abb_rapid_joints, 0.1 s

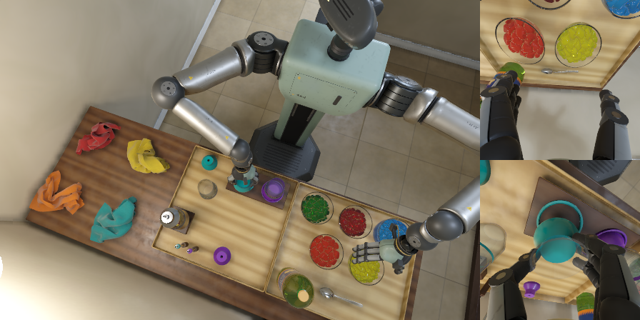R joints 103 42 -116 126 -63 -10 50, 448 -154 110, 15 10 -98, -52 85 1, 58, tips 0 -40 144, 23 28 147, 0 36 147, -23 28 146. L joints 127 67 -124 110 -67 -3 41, 581 391 252, 42 0 -91, 0 100 0, 126, tips 0 76 145, 23 -74 147, 0 -74 147, -23 -74 147. Torso joints 809. Base. Camera 652 -85 1232, -25 -10 -96, -36 93 -1
T_ROB_R: MoveAbsJ [103.1,41.6,-116.3,125.9,-62.9,-10.0,49.5], vmax, fine, tool0;
T_ROB_R: g_MoveTo 58.3;
T_ROB_R: Set_thumb [0.0,-40.4,144.1];
T_ROB_R: Set_index [23.0,28.0,146.5];
T_ROB_R: Set_middle [0.0,35.6,146.6];
T_ROB_R: Set_ring [-23.0,27.9,146.1];
T_ROB_L: MoveAbsJ [127.4,66.5,-124.4,109.8,-66.6,-3.0,41.3], vmax, fine, tool0;
T_ROB_L: g_MoveTo 126.1;
T_ROB_L: Set_thumb [0.0,75.7,144.9];
T_ROB_L: Set_index [23.0,-74.1,146.5];
T_ROB_L: Set_middle [0.0,-74.1,146.5];
T_ROB_L: Set_ring [-23.0,-74.1,146.5];
Set_torso [809.1];
Set_base [0.0,0.0,0.0];

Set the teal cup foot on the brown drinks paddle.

T_ROB_R: MoveAbsJ [101.8,42.7,-117.1,127.1,-62.5,-11.8,49.2], vmax, fine, tool0;
T_ROB_R: g_MoveTo 43.5;
T_ROB_R: Set_thumb [0.0,-26.3,142.2];
T_ROB_R: Set_index [23.0,17.2,144.2];
T_ROB_R: Set_middle [0.0,25.7,144.4];
T_ROB_R: Set_ring [-23.0,19.3,144.4];
T_ROB_L: MoveAbsJ [127.3,66.4,-124.4,109.6,-66.5,-3.0,41.3], vmax, fine, tool0;
Set_base [0.2,0.0,0.0];
